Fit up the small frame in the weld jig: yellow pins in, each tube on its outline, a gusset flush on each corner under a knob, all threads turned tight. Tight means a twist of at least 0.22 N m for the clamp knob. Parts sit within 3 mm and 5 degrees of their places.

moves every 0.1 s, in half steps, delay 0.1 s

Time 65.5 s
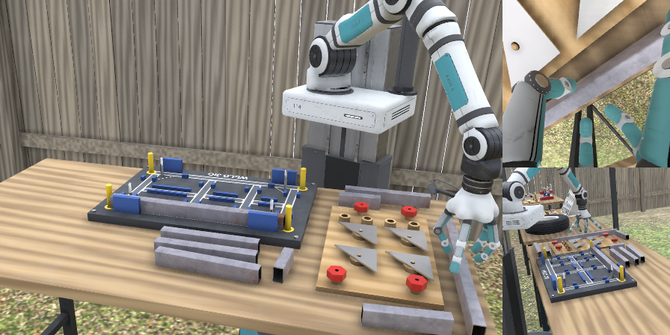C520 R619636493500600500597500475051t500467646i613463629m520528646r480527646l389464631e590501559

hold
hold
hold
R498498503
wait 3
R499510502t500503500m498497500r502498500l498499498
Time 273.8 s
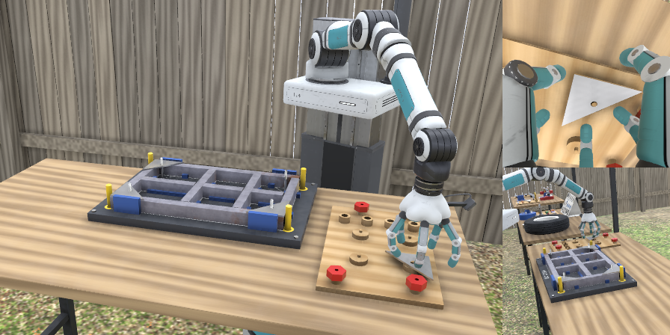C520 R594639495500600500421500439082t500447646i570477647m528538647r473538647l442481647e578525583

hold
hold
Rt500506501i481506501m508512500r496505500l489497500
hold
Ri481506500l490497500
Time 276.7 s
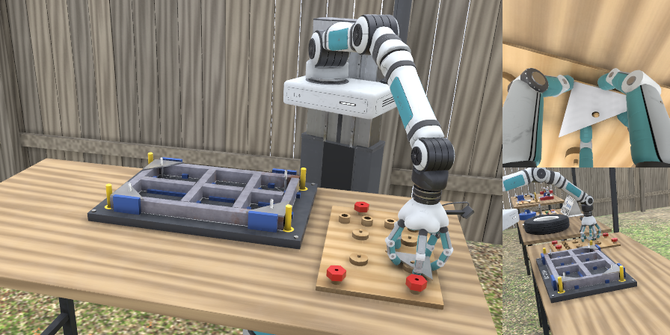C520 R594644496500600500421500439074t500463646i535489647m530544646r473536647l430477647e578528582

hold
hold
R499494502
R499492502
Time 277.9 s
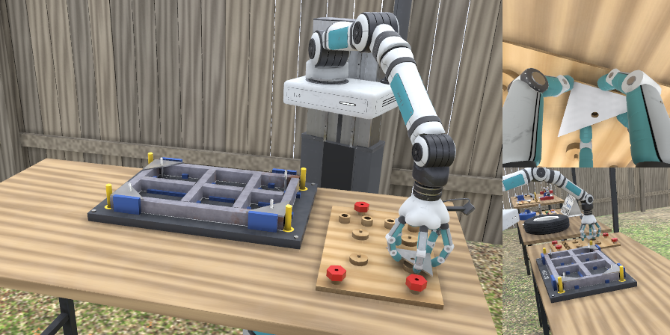C520 R594640496500600500421500439073t500463646i535489647m529544645r474536646l430477647e578525583

R487452522
R476448537
R467452553
R461456565
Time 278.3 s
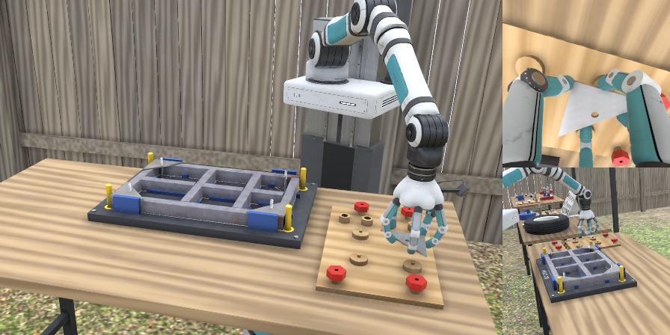C520 R590630503500600499421500439073t500463646i535489647m529544645r474536646l430477647e576511588

R456462572
R453468577
R452474578
R452476578
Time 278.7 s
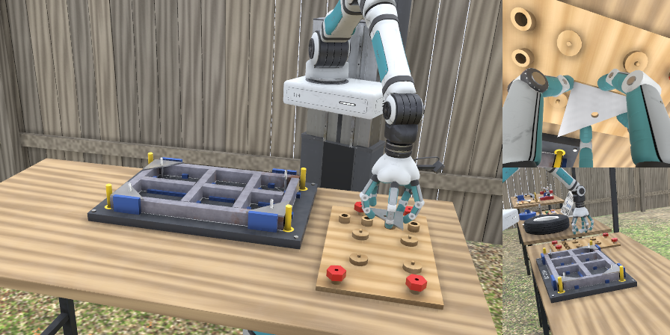C520 R580624519500600499421500439073t500463646i535489647m529544645r474536646l430477647e571494597

R452480578502498501500
R452482578
R450484580
R450486580
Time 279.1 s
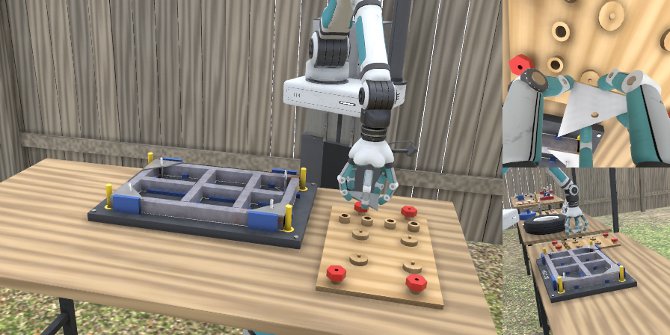C520 R569620536500600500421500438073t500463646i535489647m529544645r474536646l430477647e566483607

R450488580
R450490580500498500500
R450490580
R450492580
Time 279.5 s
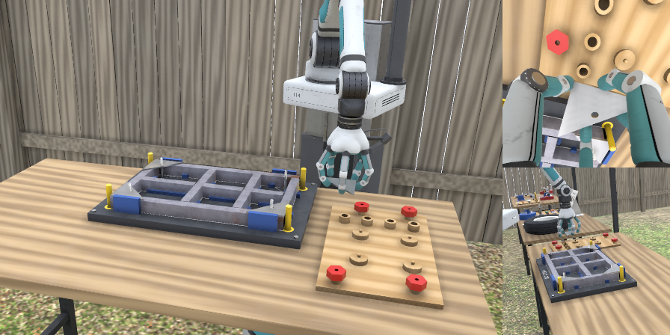C520 R558618554500600499422500437073t500463646i535489647m529544645r474536646l430477647e561475617

R450494580502500501500
R450494580
R450496580
R450496580
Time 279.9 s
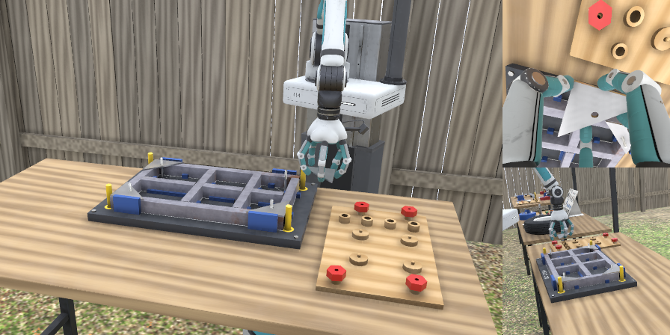C520 R547618571500600500422500437073t500463646i535489647m529544645r474536646l430477647e556470627

R450498580502498501500
R450500580
R452502578
R455504574500500500500
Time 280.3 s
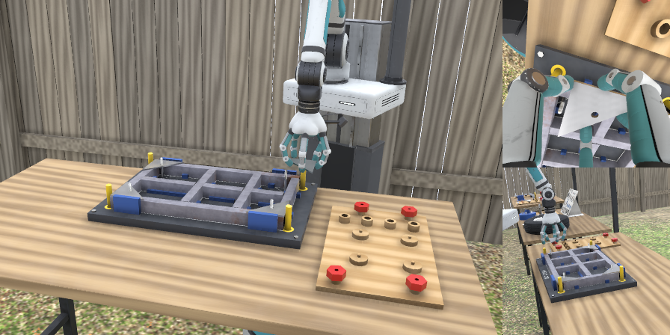C520 R536618588500600500423500437073t500463646i535489647m529544645r474536646l430477647e552466635

R461508565
R471516548
R482526529
R492528514
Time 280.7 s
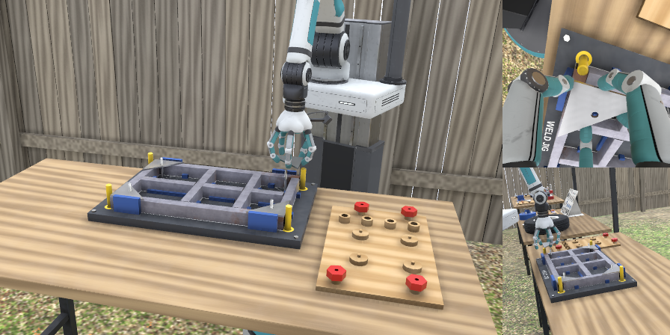C520 R530623599501600500423500437073t500463646i535489647m529544645r474536646l430477647e548467636

R497522505
R499510502
hold
R500498503
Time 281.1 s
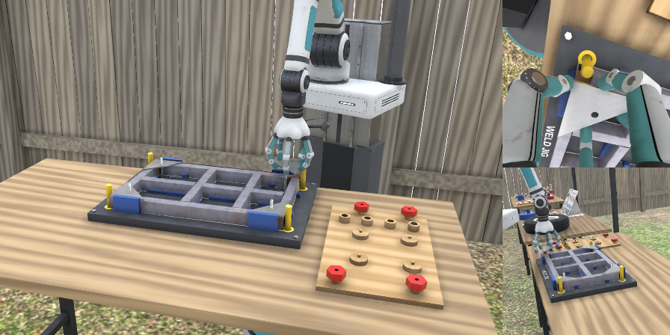C520 R529625599500600500423500437073t500463646i535489647m529544645r474536646l430477647e546468633

hold
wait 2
R499500502
R500504500502498501500
R500506500
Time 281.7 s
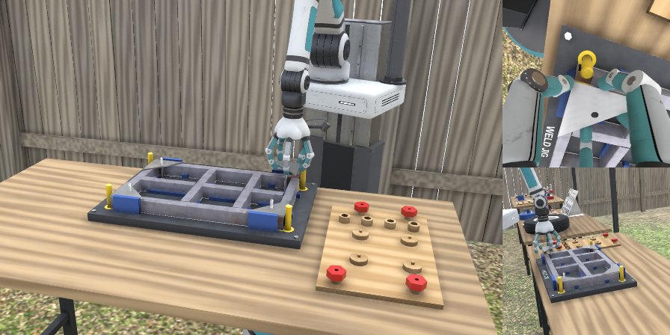C520 R530626599500600501423500436073t500463646i535489647m529544645r474536646l430477647e546469632

R499506502
R498506503
R499508504
R500512503
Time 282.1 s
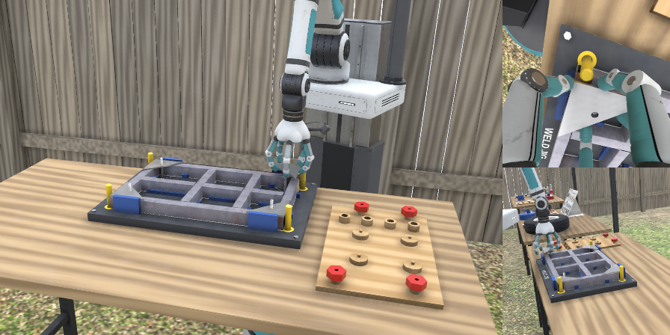C520 R530628599500600501423501436073t500463646i535489647m529544645r474536646l430477647e545470630

R499514502
R499516502
R499514502
R500512503
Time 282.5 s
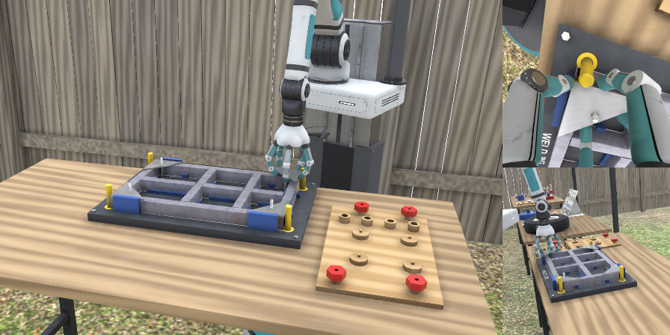C520 R529632599500600501423501436073t500463646i535489647m529544645r474536646l430477647e543472626

R499510504
R499508504
R499506502
R499502502
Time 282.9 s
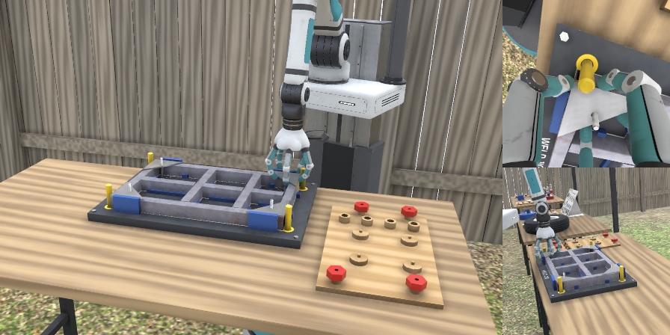C520 R530634599500600501423501436073t500463646i535489646m529544645r474536646l430477647e542474624

hold
hold
Rt500490500i511496500m506508500r494508500
Rt500482500m510514500r492512500
Rt500479499i511497499m511516500r491512500
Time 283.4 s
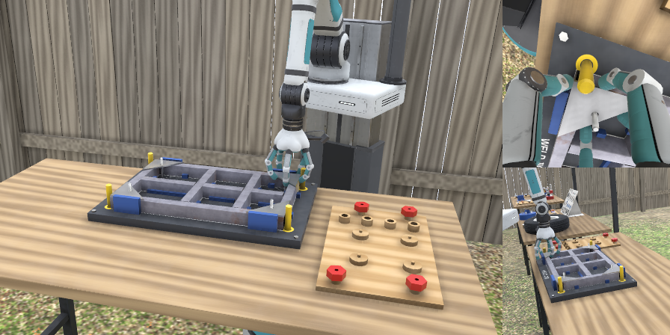C520 R529634599500600501423500436088t500454647i541486646m533549646r470541646l430477647e542474624

Rt500494500i507498500m506509499r497505500
Rt500505500i502500500m499498500r501498500
Rt500509500i499500501m496493500r503496500
Rt500506500m497493501
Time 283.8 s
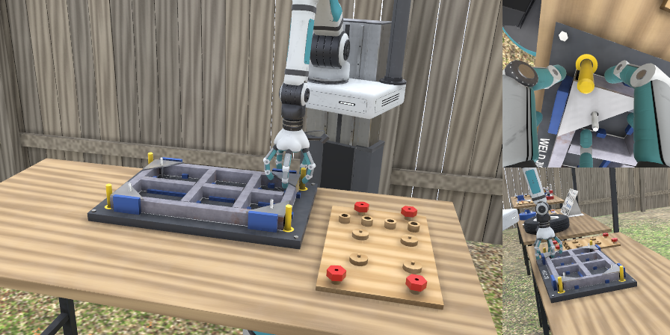C520 R529634599500600501423500436098t500451646i546485646m537555646r467544646l430477647e542474624

hold
Rm499496501
Rm499495501
Rm499494501
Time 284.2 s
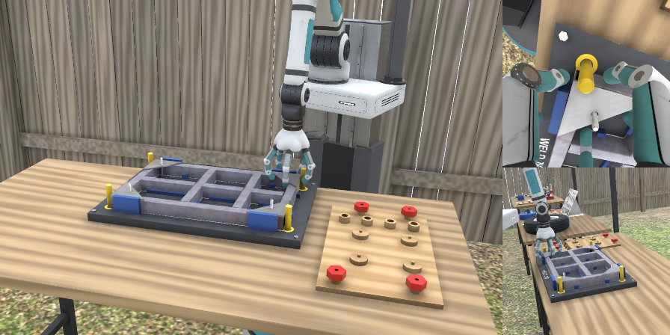C520 R529634599500600501423500436091t500453646i545485647m535550646r468543646l430477647e542474624

Rm500494501
Rm501496500
Rm503498499
R502492504m504501499
R502480504m505503498
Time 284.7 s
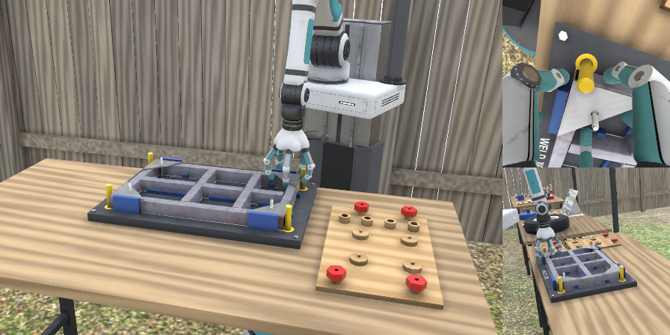C520 R529634599500600501423500436090t500453646i545485647m535548646r468543646l430477647e542474624

R500462503m505505498
R499446502m502504499
R499444502m499501501r500500501
R498456503m497499502
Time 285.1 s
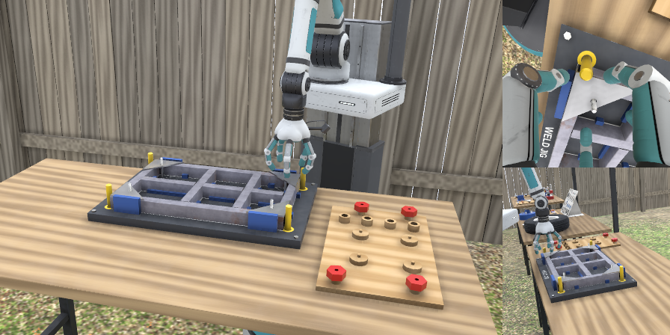C520 R530624599500600501423500436094t500453646i545485647m539552645r468543646l430477647e547468634

R499474504m497498501
R499488502
Rm499499500
R499500502
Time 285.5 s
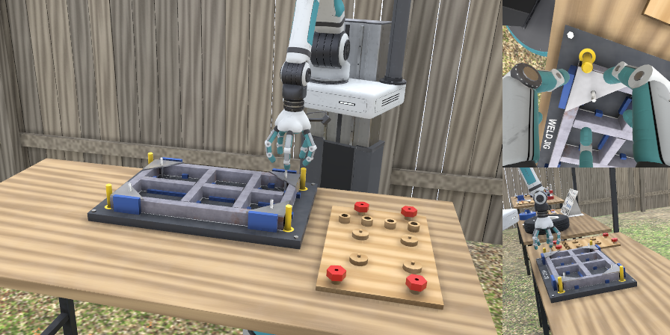C520 R529620599500600501423500436092t500453646i545485647m536550646r468543647l430477647e549466638

hold
Rt500497501i503499501m501501501r499501500l497499500
Rt500487503i516495502m505506502r494509502l487496498
Rt500472504i541487498m511515502r487519503l474491493
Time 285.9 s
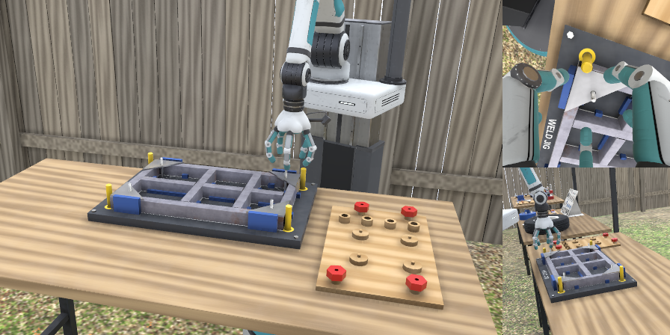C520 R529621599500600501423500436105t500445649i554482649m539554648r465548648l422475646e549466638

Rt500466501i553483489m512516501r484522501l467489487
Rt500470497i544486486m512516498r485521497l474491487
Ri526492487l484495490
Ri515495489
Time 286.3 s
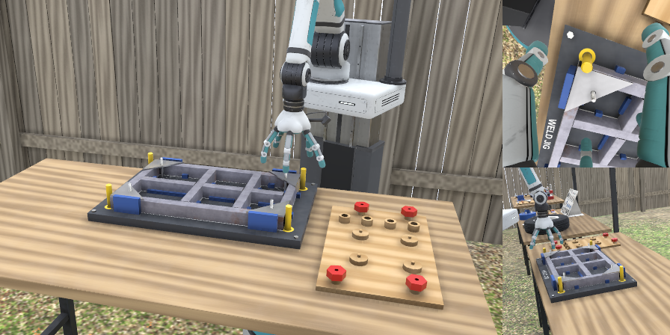C520 R529621599500600501423500436158t500412648i603467637m552571647r449570647l393465634e549466638

Rt500498499i510497492r498503499l495499496
Rl496499497
R503498500t500505500m498497500r502497500
R509498494t500508500m496494500r505493500
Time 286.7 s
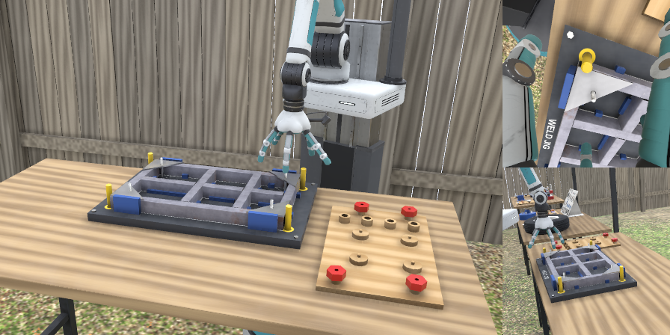C520 R530621598500600501423500436158t500411647i613464629m552572647r448572646l387463629e549466638

R517498490500496500500t500510500m494492500r506491500
R523498485500490500500t500510500m494492500r506491500
R528498481500480500500t500508500m494492500r506492500
R529498479501468498500t500506500m494492500r506491500
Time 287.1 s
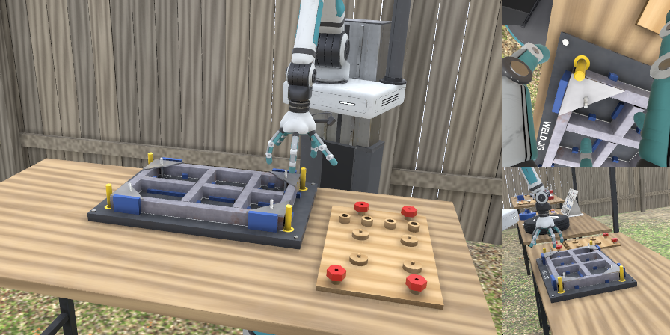C520 R535620595499600501429500430136t500424647i613464629m545562647r456561647l387463629e551466636

R529496479501460498500t500505500m493491500r507491500
R528496481498456499500t500506500m493491500r507491500
R528498481498454499500t500507500m493491500r507491500
R528498481500452500500t500507500m494491500r507491500
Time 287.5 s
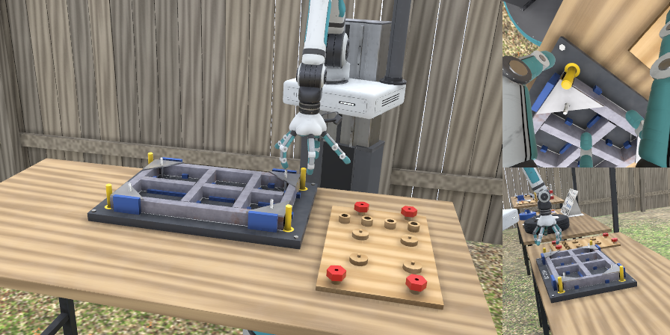C520 R541620590499600501455501410113t500432647i613464629m537551647r464550647l387463629e554467634

R528498481500452500500t500508500m493491500r507490500
R528498481500452497500t500508500m493490500r507490500
R528498481500452497500t500508500m493490500r507490500
R529498479500454500500t500508500m493490500r507490500
